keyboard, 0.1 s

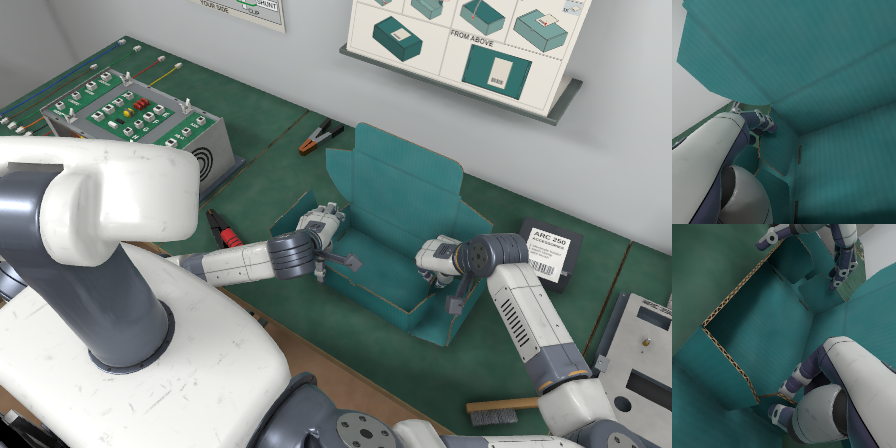R 154 859 563, 12 98 15, -79 0 61, 0, tips 16 42 124, 17 53 125, 6 45 63, -10 43 56, -22 41 51. L -53 852 648, 7 97 22, -27 23 -93, 96, tips 15 25 115, 21 -117 117, 3 -124 115, -12 -119 114, -28 -115 94. Base. Camera 913, -4 77 64, 100 5 0

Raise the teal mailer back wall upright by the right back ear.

R> thumb -3 -11 6 index -3 13 9 L> thumb 0 -3 1 index 0 1 0
